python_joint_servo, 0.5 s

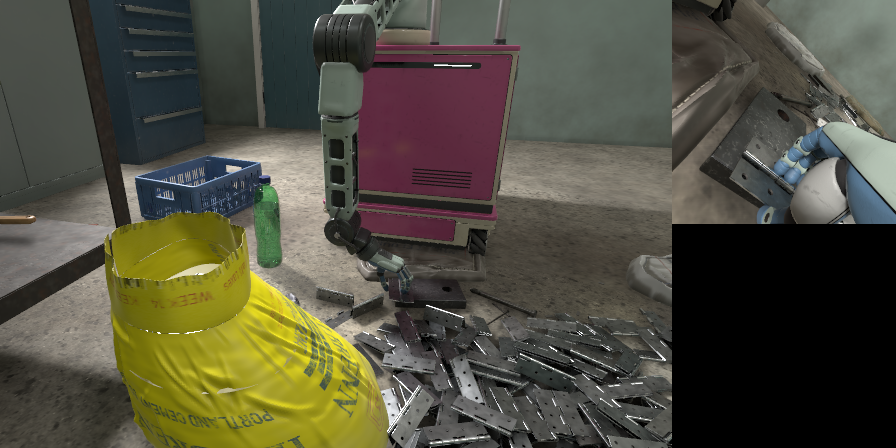R joints 6 110 -1 77 -95 -47 -11, 641 13 35, -1 17 -98, -11 98 17, 30, tips 13 19 104, 18 61 105, 3 62 105, -10 64 102, -24 60 92. Camera 1603 122 599, -89 -25 -38, -27 96 0
arm.servo_j([0.111, 1.927, -0.014, 1.346, -1.655, -0.814, -0.198])
arm.gripper.move(0.030)
arm.move_thumb(0.013, 0.019, 0.104)
arm.move_index(0.018, 0.061, 0.105)
arm.move_middle(0.003, 0.062, 0.105)
arm.move_ring(-0.010, 0.064, 0.102)
arm.move_little(-0.024, 0.060, 0.092)

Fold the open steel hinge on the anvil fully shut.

arm.servo_j([-0.022, 1.830, 0.043, 1.509, -1.229, -0.434, -0.486])
arm.gripper.move(0.005)
arm.move_thumb(0.015, 0.036, 0.100)
arm.move_index(0.017, 0.050, 0.103)
arm.move_middle(0.004, 0.055, 0.104)
arm.move_ring(-0.010, 0.059, 0.101)
arm.move_little(-0.023, 0.056, 0.092)
